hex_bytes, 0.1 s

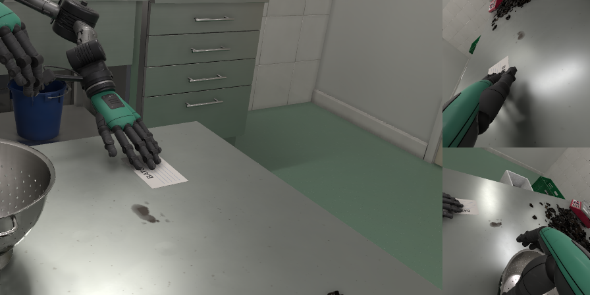R -289 298 801, 0 100 0, 99 0 -17, 96, tips 15 -12 123, 21 106 124, 4 106 125, -13 107 122, -28 104 102. L -151 535 1036, 8 99 -9, -71 12 70, 30, tips 55 -104 75, 26 -142 99, 4 -155 100, -18 -144 98, -40 -121 88. Camera 510, 5 42 91, 99 -12 0

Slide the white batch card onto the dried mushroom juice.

800800800800800800000800800800800800800800800800800800800800800800800800800800800800B4A8008008008097F77F280F800808800800800800800800
